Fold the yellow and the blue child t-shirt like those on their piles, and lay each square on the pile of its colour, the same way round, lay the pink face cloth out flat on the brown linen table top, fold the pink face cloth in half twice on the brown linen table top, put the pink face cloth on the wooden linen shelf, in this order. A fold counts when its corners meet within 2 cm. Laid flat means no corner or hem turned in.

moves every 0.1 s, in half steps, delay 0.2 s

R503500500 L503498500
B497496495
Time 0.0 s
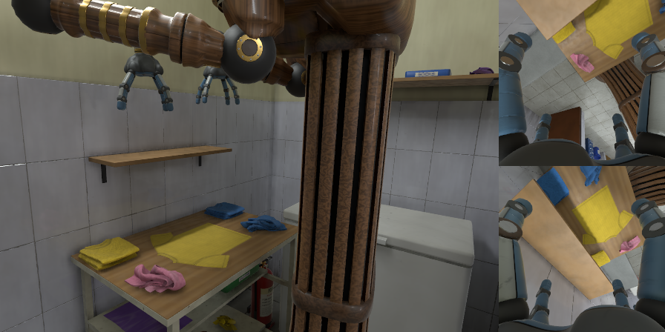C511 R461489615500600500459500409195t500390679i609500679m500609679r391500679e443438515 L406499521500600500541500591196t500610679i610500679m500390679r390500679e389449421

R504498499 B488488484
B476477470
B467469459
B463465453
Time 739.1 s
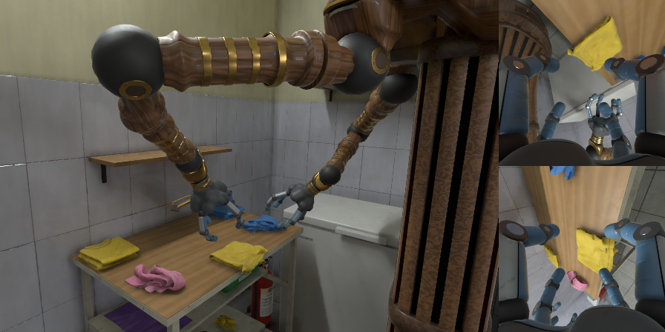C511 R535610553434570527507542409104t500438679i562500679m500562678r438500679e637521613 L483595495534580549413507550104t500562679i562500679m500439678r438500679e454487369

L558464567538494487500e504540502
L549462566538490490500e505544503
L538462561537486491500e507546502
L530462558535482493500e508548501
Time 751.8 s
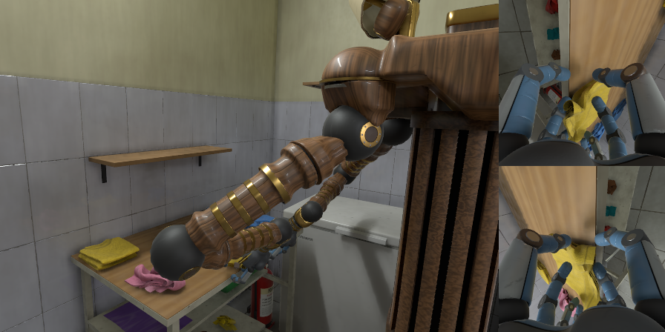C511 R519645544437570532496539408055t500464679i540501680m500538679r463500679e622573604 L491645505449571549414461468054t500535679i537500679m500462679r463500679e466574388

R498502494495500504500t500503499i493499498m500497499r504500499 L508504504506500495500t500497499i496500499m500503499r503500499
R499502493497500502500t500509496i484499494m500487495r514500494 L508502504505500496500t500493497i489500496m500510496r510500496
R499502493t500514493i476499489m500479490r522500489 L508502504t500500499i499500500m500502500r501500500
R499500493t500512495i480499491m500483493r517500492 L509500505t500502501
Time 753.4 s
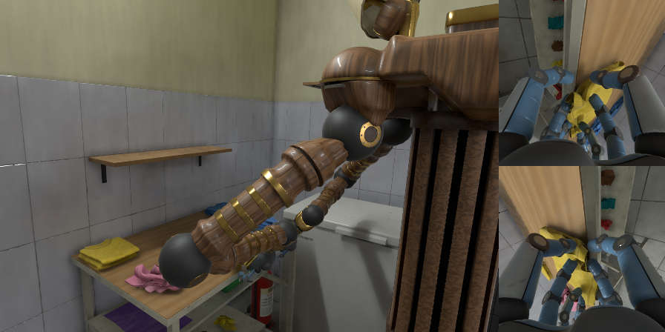C511 R518647539435570530495535407036t500472679i527500678m500528678r474500678e621577601 L497647509451570552413465465045t500533679i532500679m500468679r468500679e470579391

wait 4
R502494499 L502494499
R501488502 L502488499
R502484503 L500486500
R501484504498500501500 L501486502
R501486504 L501488502
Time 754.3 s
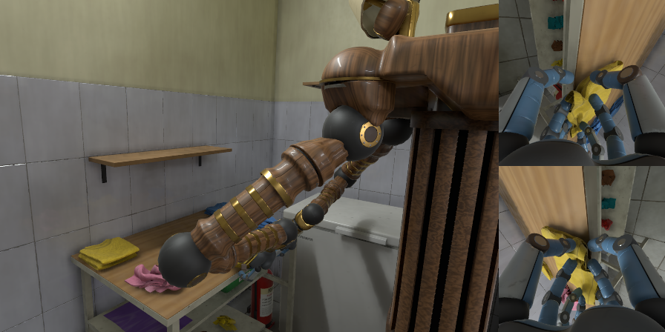C511 R518645539435570530495535407036t500472679i527500678m500528678r474500678e622576602 L497645509451570552413465465045t500533679i532500679m500468679r468500679e469578391

R501490504 L500490503
R498494507 L497494502
R495498507 L495496504
R493498508e503500500 L492498506
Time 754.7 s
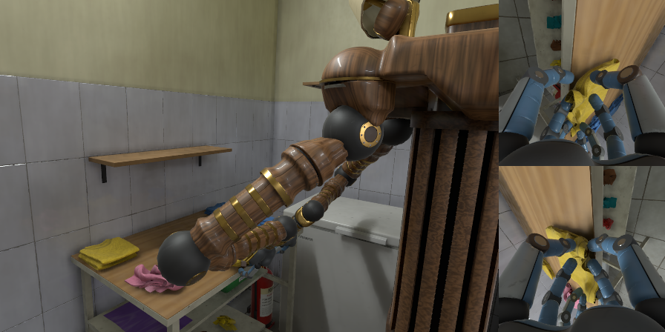C511 R518643541435570530494535406036t500472679i527500678m500528678r474500678e622575603 L496643510451570552413465465045t500533679i532500679m500468679r468500679e469578392

R492498509 L491498507
R491498507 L491498507
R492498506 L494498505
L497498502
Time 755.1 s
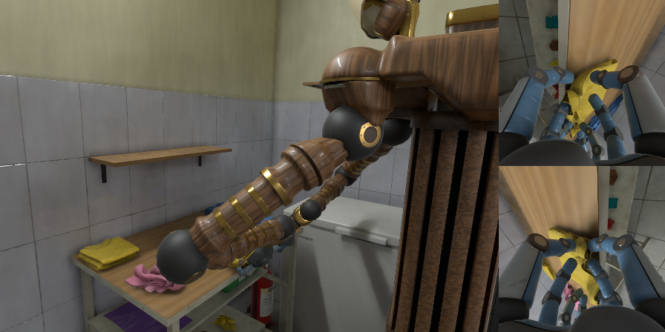C511 R516643543435570530494535406036t500472679i527500678m500528678r474500678e623575604 L494643512451570552413465465045t500533679i532500679m500468679r468500679e468577392

R500500500
hold
L500500497
Ri501500500r499500500 Lt500497500i497500500m500502500r502500500
R510498500t500498501i503500501m500503501r497500501 L502498499504498502500t500495500i495500500m500504500r505500500
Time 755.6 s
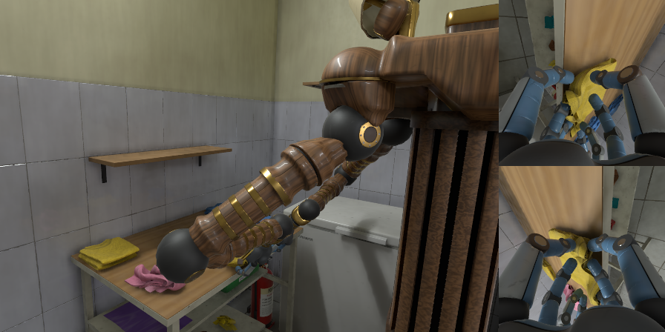C511 R515643543435570530494535406036t500472679i527500678m500528678r474500678e622574604 L494643512451570552413465465045t500533679i532500679m500468679r468500679e468577392

R516498500t500494500i506500501m500505501r493500501 L503496500508496504500t500495500
R518498496t500492500i508500501m500507501r491500501 L506498501510496503500t500495500i495500500m500505500r505500500
R518500494 L507500499510496503500t500495500i495500500m500505500r505500500
R516504495i504500500 L506500498509496505500t500495500i495500500m500505500r505500500
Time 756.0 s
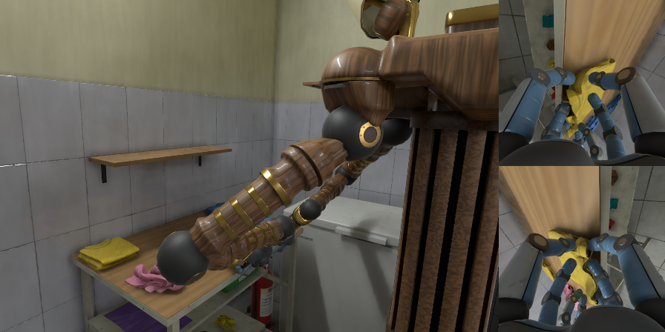C511 R517643543435570530494535406043t500469679i531500679m500531679r470500679e624574604 L494642512449567554414465462037t500528679i528500679m500471679r472500679e469579391

R516504495 L506500498509496505500t500495500i495500500m500505500r505500500e517520492
R516506495499500498500 L504500499508496504500t500495500i495500500m500505500r505500500
R516506495 L506500501507498505500t500495500i495500500m500505500r505500500
R516506495 L506500501504500505500t500495500i494500500m500505500r505500500
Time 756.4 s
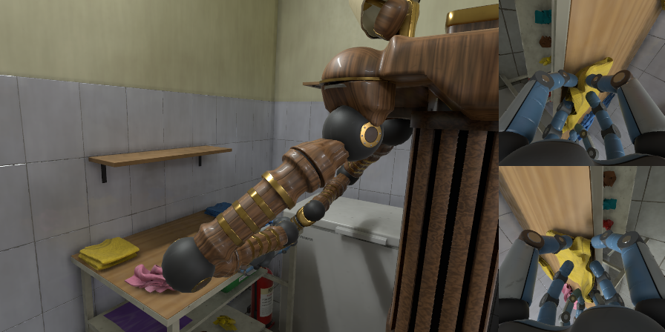C511 R521643542435570530495535406052t500464679i536500679m500535679r465500679e626574604 L495642512446562557416466457026t500522679i522500679m500477679r478500679e473583390

R516508495 Lt500494500i494500500m500506500r506500500
L503500500t500494500i494500500m500506500r506500500
R505500496 L503500500t500494499i493500499m500506499r506500499
Lt500494499i492500499m500507499r507500499
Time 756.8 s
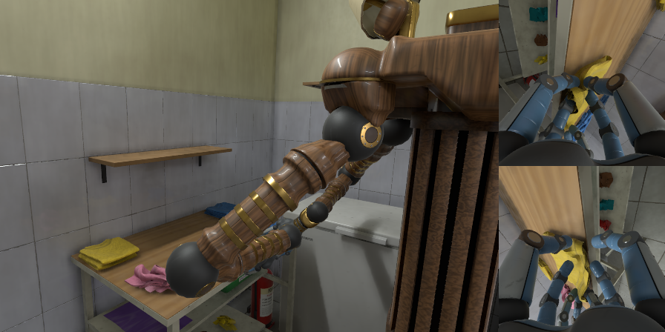C511 R524645541435570529495534406052t500464679i536500679m500535679r465500679e628574604 L495642513444560558417465456014t500515679i517500680m500482680r483500680e473584390

Lt500494500i492500499m500508499r507500499
Lt500494499i493501498r508500498
Lt500498498i496501497m499505497r510500499
Lt500494497i490501495m499509496r508499496
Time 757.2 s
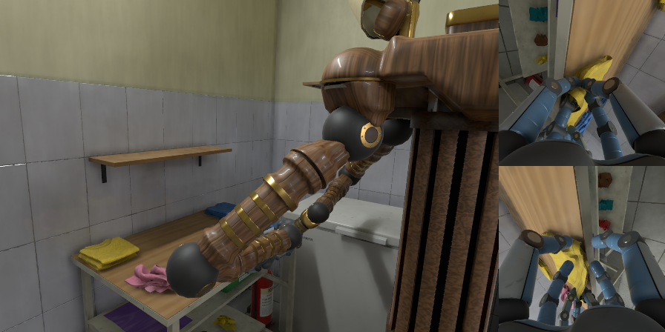C511 R524645541435570529495534406052t500464679i536500679m500535679r465500679e628574604 L495643513444560558417465456009t500512681i515499682m501484682r486501681e473584390

Lt500490495i485501493m499513493r512499493
Lt500487494i481501491m499518491r515499490
Lt500488494
hold
hold
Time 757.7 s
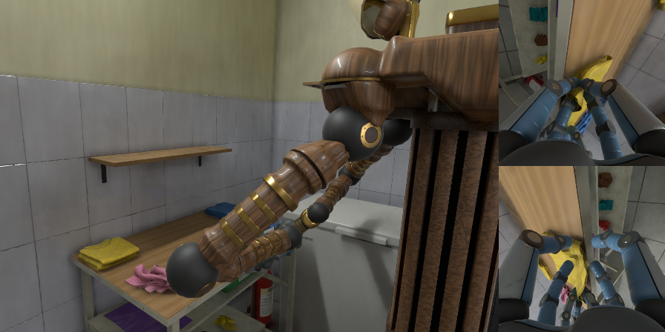C511 R524645541435570529495534406052t500464679i536500679m500535679r465500679e628574604 L495643513444560558417465456007t500511681i514498682m501485682r488501681e473584390

hold
R504500499t500496500i503500500m500504500r496500500 L502498496
R509502498t500491500i509500500m500509500r490500500 L502496493
R512502496501500502500t500486500i514500500m500515500r485500500 L501496492
R512502496t500483500i518500500m500518500r482500500 L503496490
R512504496t500483500i518500500m500518500r483500500 L501496489
R512504496t500489500 L501496489
